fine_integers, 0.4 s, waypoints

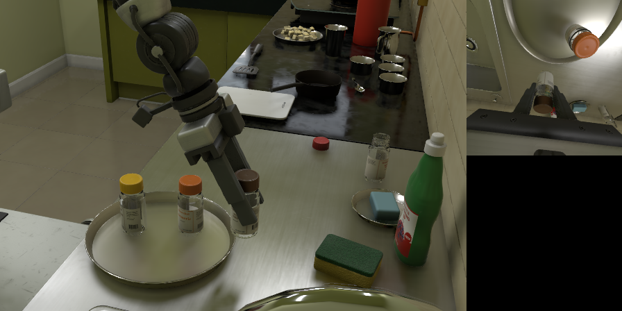R 623 -6 111, 46 1 -89, -3 100 0, 42. Camera 753 -646 556, -21 85 -48, 97 26 3
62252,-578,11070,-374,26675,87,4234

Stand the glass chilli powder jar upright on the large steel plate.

52216,-4629,9417,1199,26689,-321,3252
